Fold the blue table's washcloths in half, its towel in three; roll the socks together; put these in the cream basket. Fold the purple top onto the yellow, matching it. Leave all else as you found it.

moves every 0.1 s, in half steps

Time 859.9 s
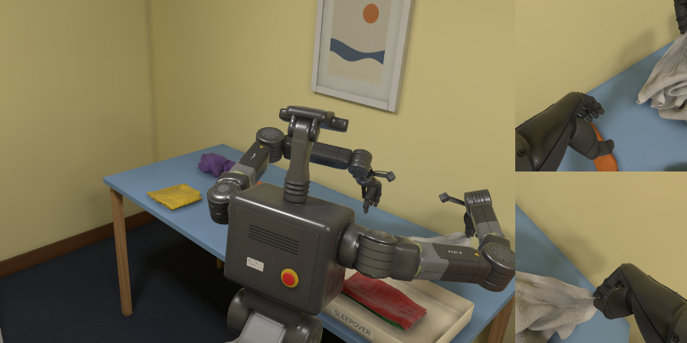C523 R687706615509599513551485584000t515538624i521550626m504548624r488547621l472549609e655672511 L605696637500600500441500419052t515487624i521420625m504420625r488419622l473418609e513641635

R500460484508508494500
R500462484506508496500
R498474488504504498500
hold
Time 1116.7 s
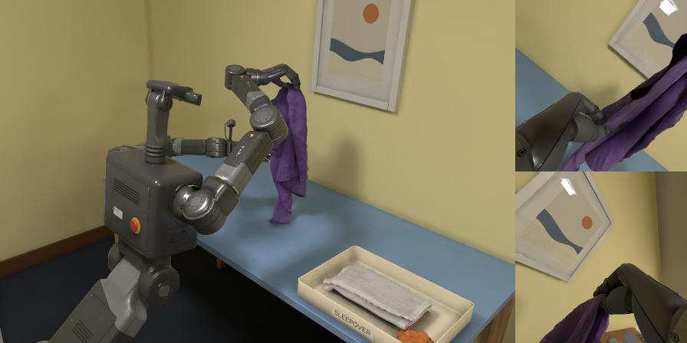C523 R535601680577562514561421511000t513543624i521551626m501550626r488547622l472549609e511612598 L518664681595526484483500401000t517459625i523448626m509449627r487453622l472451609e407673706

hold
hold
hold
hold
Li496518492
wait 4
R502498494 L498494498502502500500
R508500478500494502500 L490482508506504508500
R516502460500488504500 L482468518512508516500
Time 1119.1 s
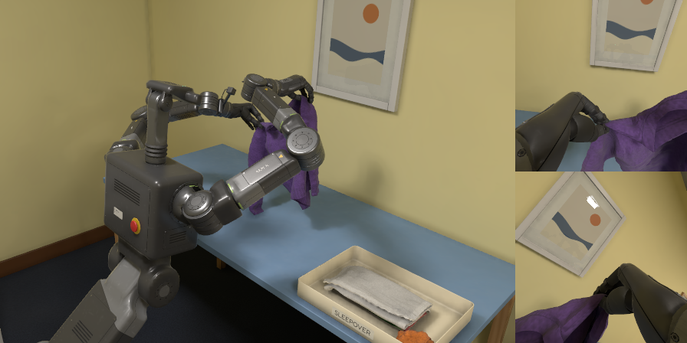C523 R543607657561570537561428535000t513543624i521551626m501550626r488547622l472549609e536618567 L506641693573568489461527412000t516459625i523448626m509449627r487453622l472451609e395646708

R502508474500488504500e516510464 L490462502526504508500
R502508476500490506500 L490462502526504508500
R500508478500488506500 L490462500526504510500t503466483
R500510478500488506500 L490464498526504510500
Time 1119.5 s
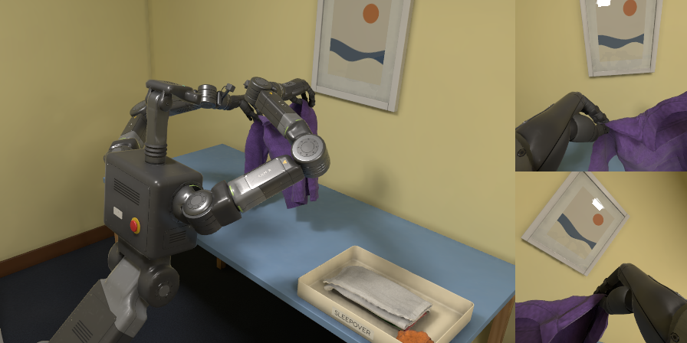C523 R543609653556572542560431539000t513543624i521551626m501550626r488547622l472549609e539620560 L504634694568573499457540419000t516459625i523448626m509449627r487453622l472451609e395640707

R502508478500488504500 L490464498526502510500
R500510480500490504500 L490464498526504508500
R500508482500490504500 L490462496528504508500
R498510482500488506500 L490464496526504508500
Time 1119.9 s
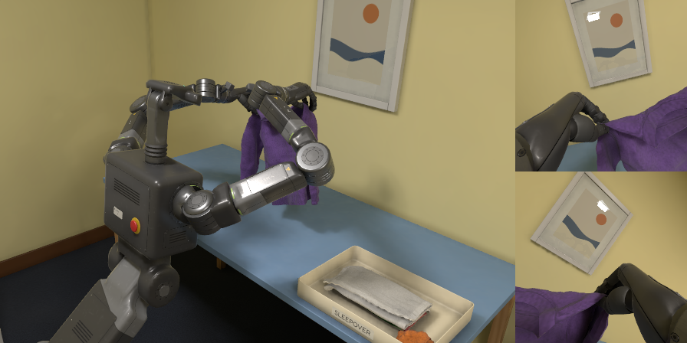C523 R544611650550574545559432544000t512543624i521551626m501551626r488547622l472549609e542624555 L502628694563576512452551429000t516459625i523448626m509449627r487453622l472451609e395636706

R498510482500488506500 L490464496526502510500
R498512484500488506500 L490466494526504510500
R498510486500488504500 L492466492526504508500e498472490
R496512488500488504500 L492466492526504508500
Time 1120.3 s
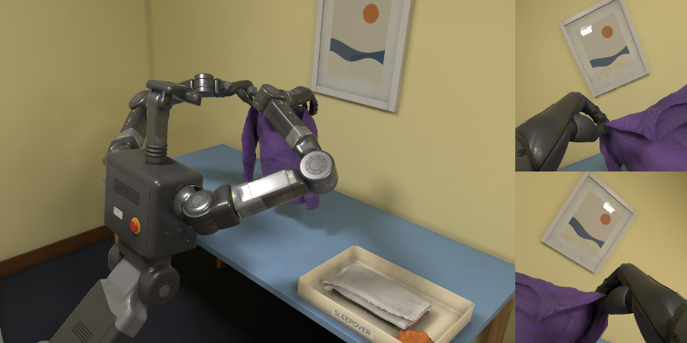C523 R543614647543575549558435549000t512543624i521551626m501551626r488547622l472549609e544628550 L501621694559577524447559440000t516459625i523448626m509449627r487453622l472451609e396631704

R496512488500490504500 L490466492526504508500
R494510490500490504500 L492468492524504508500
R496506492 L494478494516502506500
R496502496500496502500
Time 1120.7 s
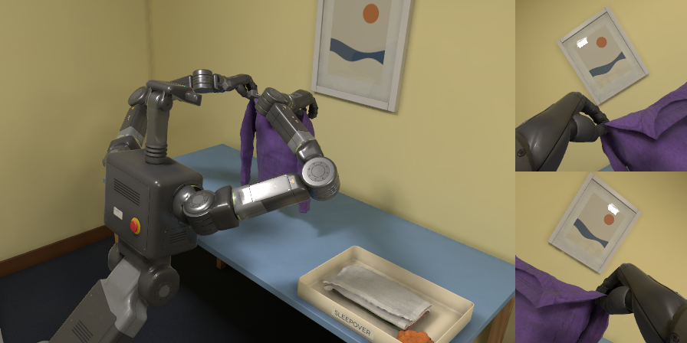C523 R543616646539576552556436552000t512543624i521551626m501551626r488547622l472549609e545631546 L500616693556576533442564450000t516459625i523448626m509449627r487453622l472451609e396627702

hold
R498498500500500500500
hold
hold
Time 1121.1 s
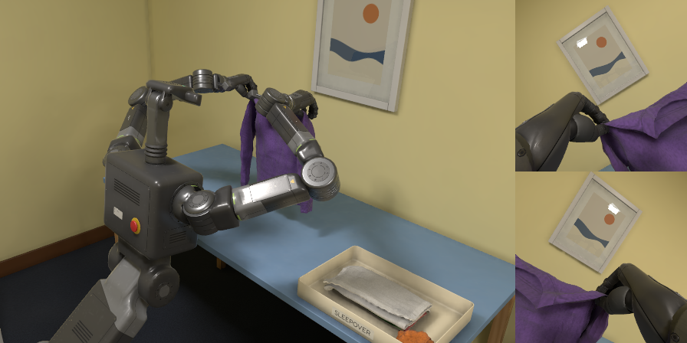C523 R543616646539576552556436552000t512543624i521551626m501551626r488547622l472549609e545631546 L500616693556576533442564449000t516459625i523448626m509449627r487453622l472451609e396626702

R498496498
hold
R498496500 L496498500
hold
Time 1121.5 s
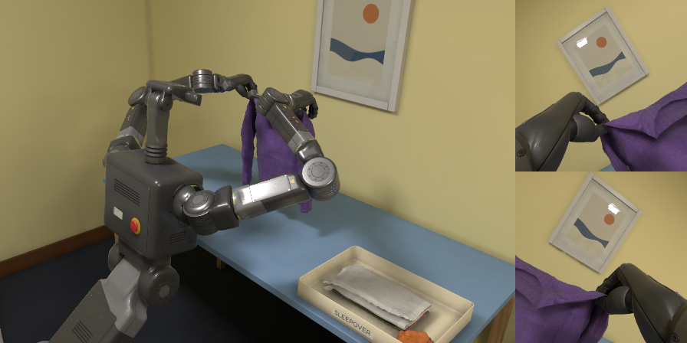C523 R543616646539576552557436552000t512543624i521551626m501551626r488547622l472549609e545631546 L500616693556576533442564449000t516459625i523448626m509449627r487453622l472451609e396627702

hold
hold
hold
hold
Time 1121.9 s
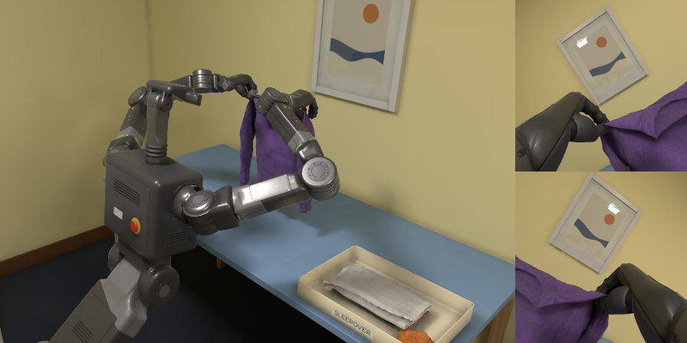C523 R543616646539576552556436552000t512543624i521551626m501551626r488547622l472549609e545631546 L499616693556576533442564449000t516459625i523448626m509449627r487453622l472451609e395627702

hold
hold
hold
hold
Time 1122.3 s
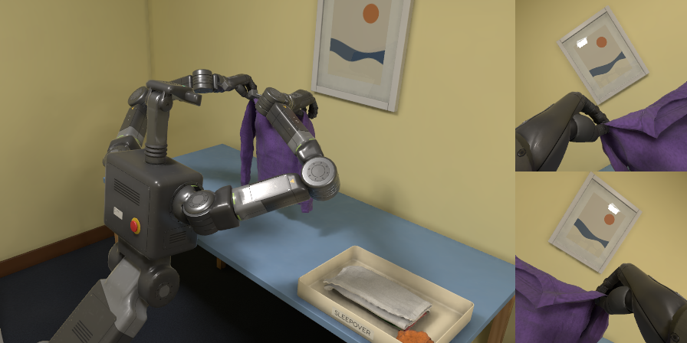C523 R543616646539576552556436552000t512543624i521551626m501551626r488547622l472549609e545631546 L499616693556576533442564449000t516459625i523448626m509449627r487453622l472451609e395627702

hold
hold
hold
hold
hold
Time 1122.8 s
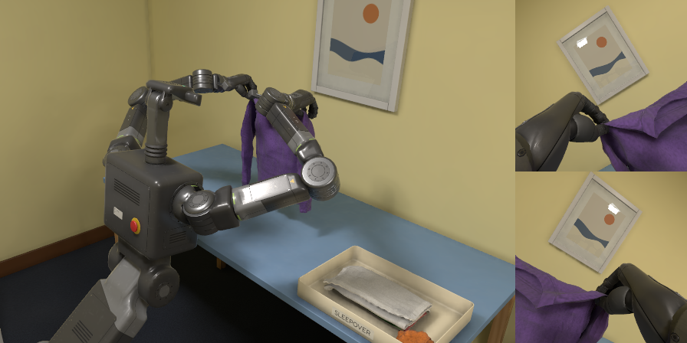C523 R543616646539576552556436552000t512543624i521551626m501551626r488547622l472549609e545631546 L499616693556576533442564449000t516459625i523448626m509449627r487453622l472451609e395627702

hold
R504496500498494500500 L496496486500494502500
R512494500494486500500 L496494476500488506500
R518494498494484500500 L498492468500486506500
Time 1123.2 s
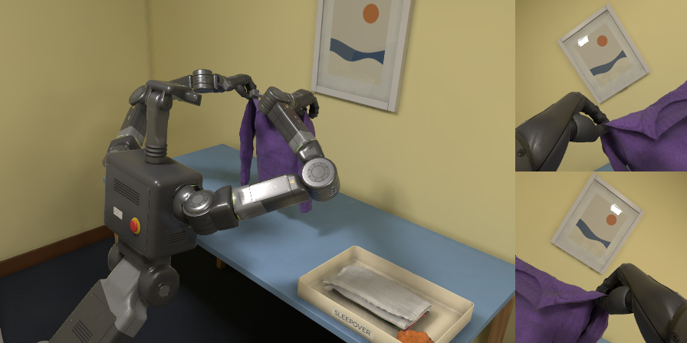C523 R543616647537577552554437556000t512543624i521551626m501551626r488547622l472549609e545631545 L499616691553577535443563447000t516459625i523448626m509449627r487453622l472451609e397625701

R520494498494484500500e502506480 L498492468498486506500
R518494500494484500500 L498494468498484506500
R518492500494482500500 L496494468498484508500
R516492500492482500500m504488494 L496494468498486508500
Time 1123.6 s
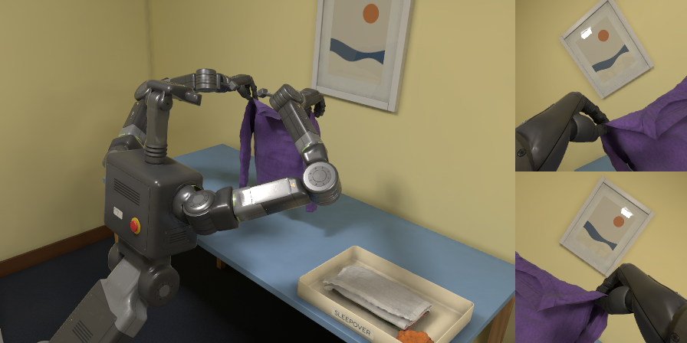C523 R547615647530580552548440564000t512543624i521551626m501551626r488547622l472549609e546633542 L499615685546580539446560441000t516459625i523448626m508450627r487453622l472451609e404618697

R518492500492482500500 L496492470498486506500
R518494502494484498500 L496494470500484506500
R518494502494484498500 L496494470500484508500
R516494500494484500500 L496494470498486508500e524464466
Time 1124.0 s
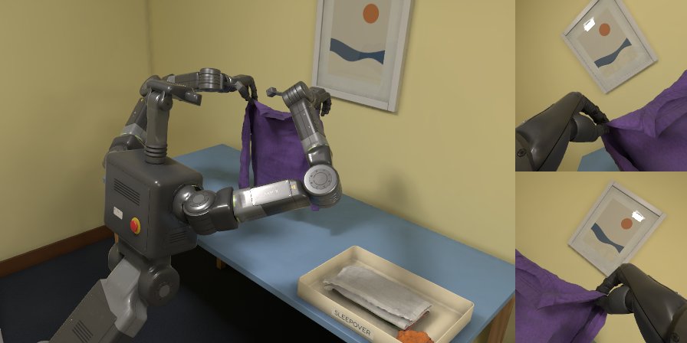C523 R551615647525582551539443572000t515543625i522551626m508552627r488547622l472549609e546634542 L498615679538582543450557435000t516459625i523448626m508450627r487453622l472451609e410613692

R516492500494484500500 L496494472498486506500e518462464
R516492502494484500500 L494494472498486506500e518462462
R514492502494484500500 L496494472498486506500e518466464
R508494502496488500500 L496494482500490504500
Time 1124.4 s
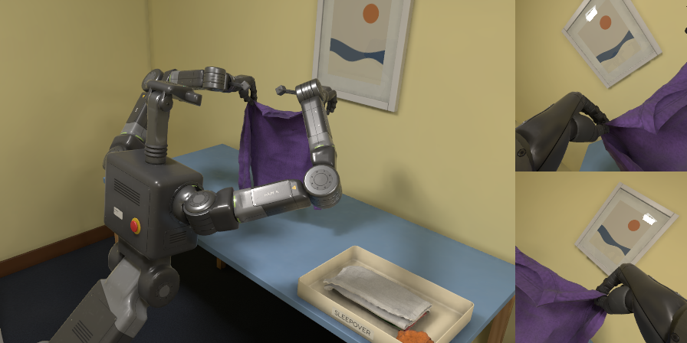C523 R555614647519585550531447579000t514543625i522551626m508552627r488547622l472549609e546634543 L498614674530584545454554429000t516459625i523448626m508450626r487453622l472451609e414605685

R502496500
hold
hold
L496498500
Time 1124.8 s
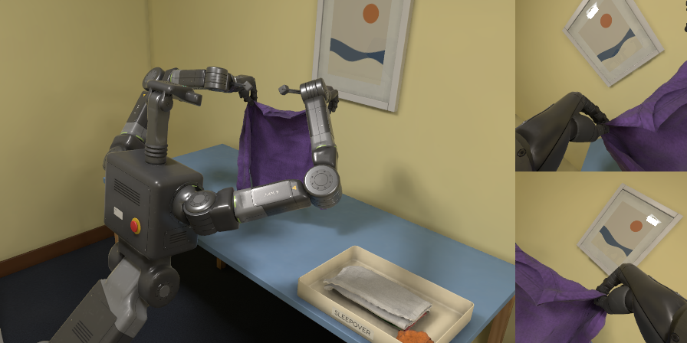C523 R556614647518585550529447580000t515543625i522551626m508552627r488547622l472549609e546635543 L498614673528584546455554428000t516459625i523448626m508450626r487453622l472451609e414604684

hold
hold
R496500500
hold
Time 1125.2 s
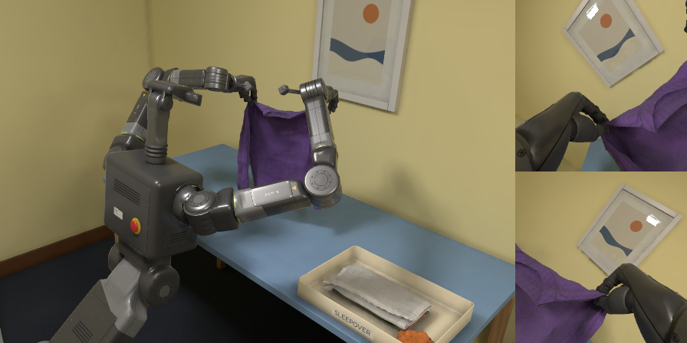C523 R556614647518585550529447580000t515543625i522551626m508552627r488547622l472549609e546635543 L498614673528584546455554429000t516459625i523448626m508450626r487453622l472451609e414604684

hold
R496496500
hold
hold
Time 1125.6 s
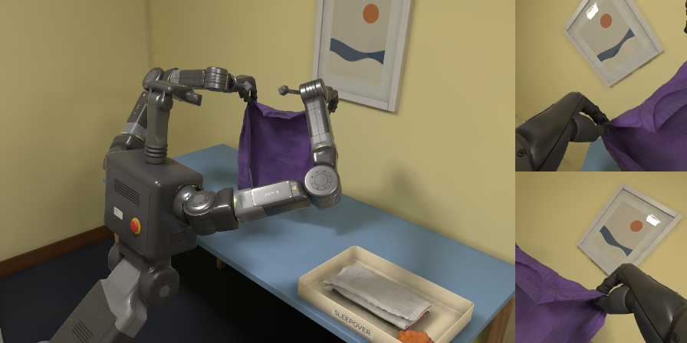C523 R556614647518585550529447580000t515543625i522551626m508552627r488547622l472549609e546635543 L498614673528584546455554429000t516459625i523448626m508450626r487453622l472451609e414604684

B499498501
B497493505
B494485512
L498496494500500500500 B490476519
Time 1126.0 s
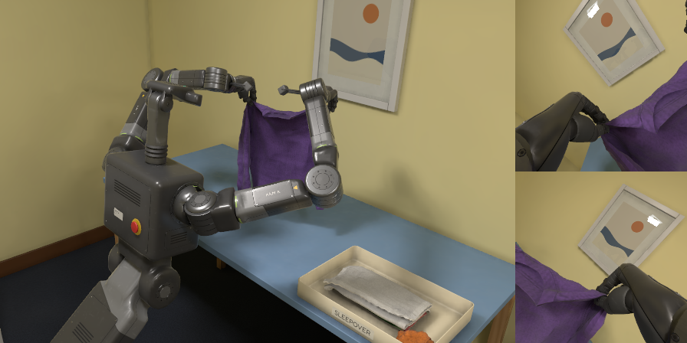C523 R555614648517585550528447580000t515543625i522551626m508552627r488547622l472549609e548635542 L497614672527585546456553428000t516459625i523448626m508450626r487453622l472451609e414604681

B486467525
B483460531
B481454536
B480448541
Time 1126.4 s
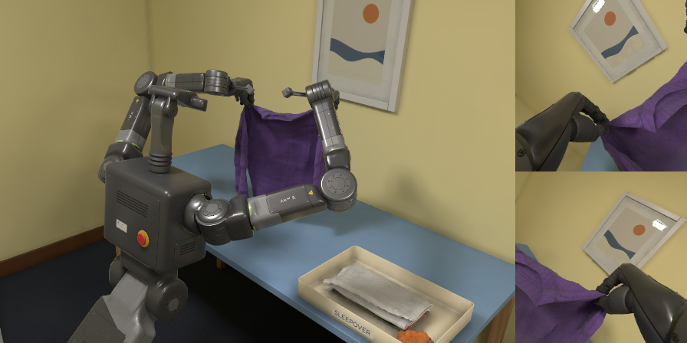C523 R555614642512585551520447582000t515543625i522551626m508552627r488547622l472549609e558635537 L495614661523585548463553424000t517459625i523448626m508450626r487453622l472451609e411604663

B478444544
B476439547
B476437548
B475436549
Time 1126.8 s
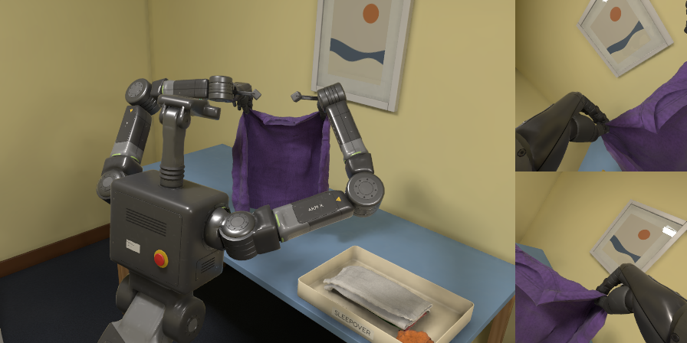C523 R557614634505585552509447585000t514543625i522551626m508552627r488547622l472549609e574635531 L494614645516585551474553419000t517458625i523448626m508450626r487453622l472451609e411604635

B475436549
B476437549
B477440547
B478443544
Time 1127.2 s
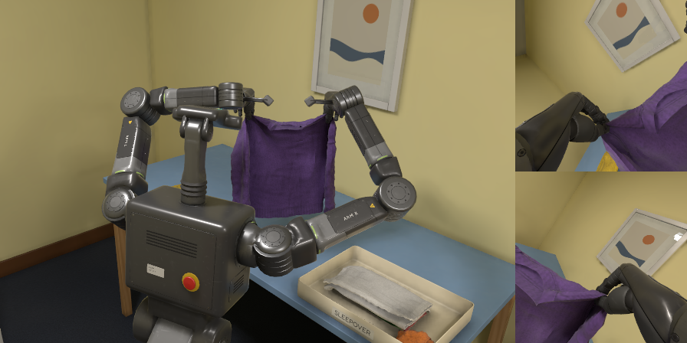C523 R559614627497585553496447585000t514543625i522551626m508552627r488547622l472549609e591635527 L496614628508585553486553417000t517458625i523448626m508450626r487453622l472451609e415604606

B479449540
B481454536
B484461530
B487468525
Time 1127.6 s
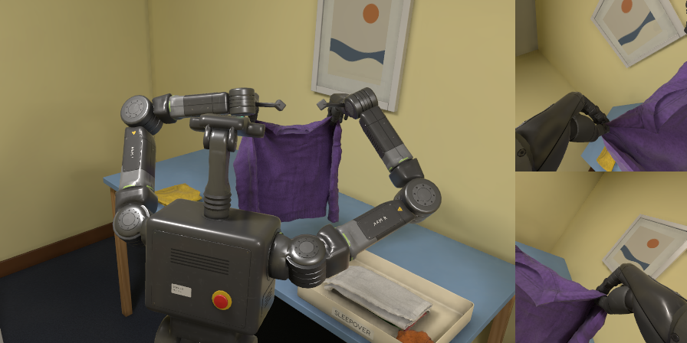C523 R562614621491585552487447584000t514543625i522550626m508552627r488547622l472549609e604635526 L499614616503584553495554416000t517458625i523448626m508450626r487453622l472451609e420604585

B490476519
B494484512
B497493506
hold
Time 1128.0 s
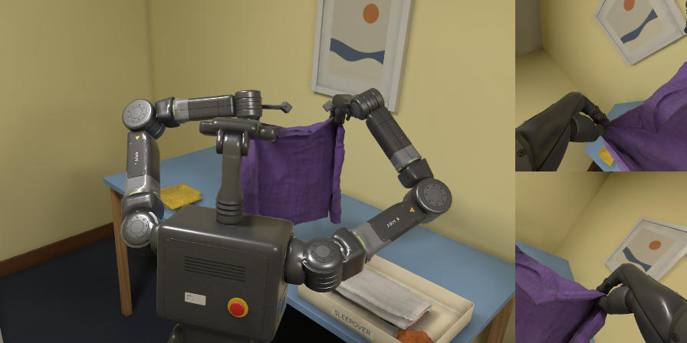C523 R563614620489585552483447583000t514543625i522550626m508552627r488547622l472549609e609635527 L500614611500584553499553416000t517458625i523448626m508450626r487453622l472451609e423605578

hold
hold
hold
hold
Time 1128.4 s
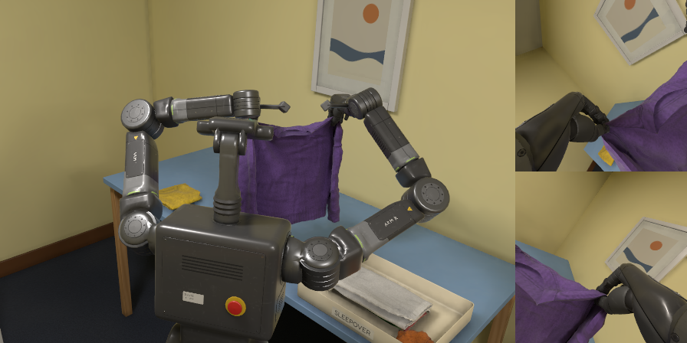C523 R562614620489585552483447583000t514543625i522550626m508552627r488547622l472549609e609635526 L499614612500585553499553415000t517458625i523448626m508450626r487453622l472451609e423604578

hold
hold
hold
hold
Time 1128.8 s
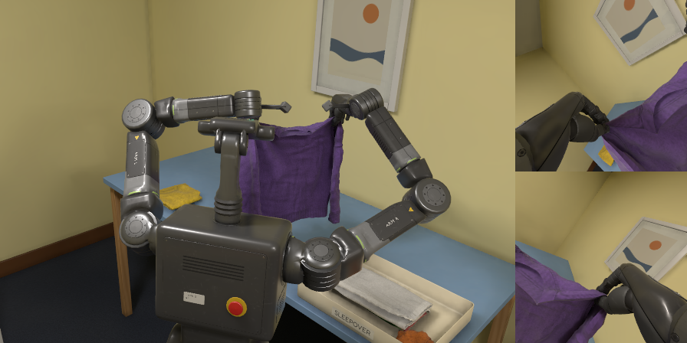C523 R563614620489585552483447583000t514543625i522550626m508552627r488547622l472549609e609635526 L500614612500585553499553415000t517458625i523448626m508450626r487453622l472451609e423604578

hold
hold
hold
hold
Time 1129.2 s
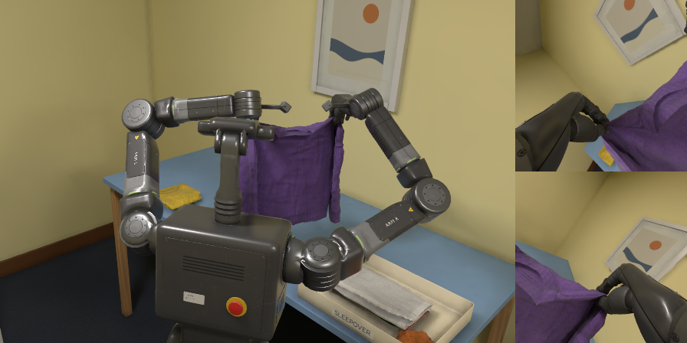C523 R563614620489585552483447583000t514543625i522550626m508552627r488547622l472549609e609635526 L500614612500585553499553415000t517458625i523448626m508450626r487453622l472451609e423604578

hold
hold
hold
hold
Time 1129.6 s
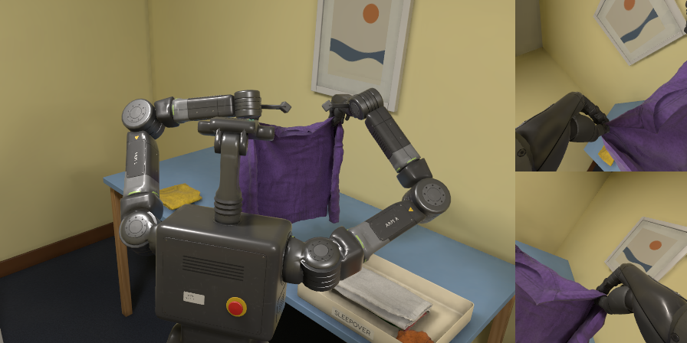C523 R563614620489585552483447583000t514543625i522550626m508552627r488547622l472549609e609635526 L500614612500585553499553415000t517458625i523448626m508450626r487453622l472451609e423604578

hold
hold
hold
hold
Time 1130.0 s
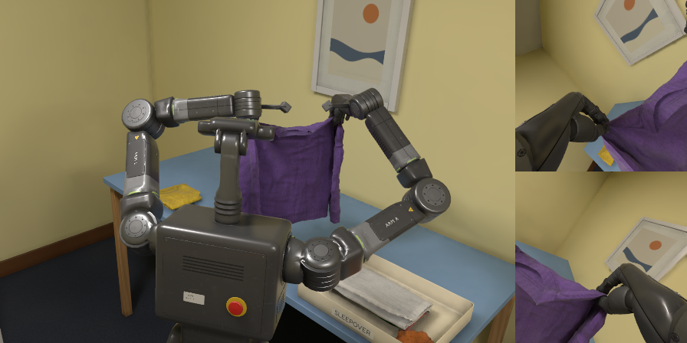C523 R563614620489585552483447583000t514543625i522550626m508552627r488547622l472549609e609635526 L500614612500585553499553415000t517458625i523448626m508450626r487453622l472451609e423604578

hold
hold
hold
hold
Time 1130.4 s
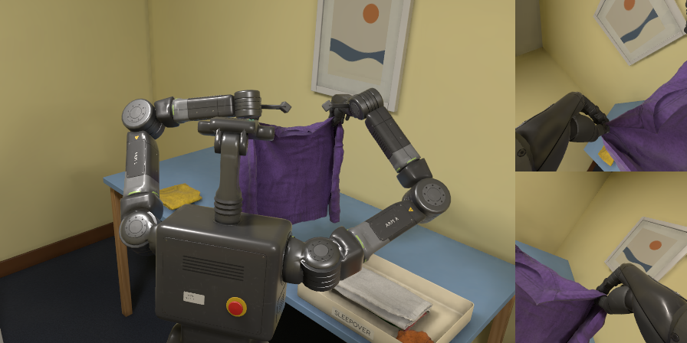C523 R563614620489585552483447583000t514543625i522550626m508552627r488547622l472549609e609635526 L500614612500585553499553415000t517458625i523448626m508450626r487453622l472451609e423604578

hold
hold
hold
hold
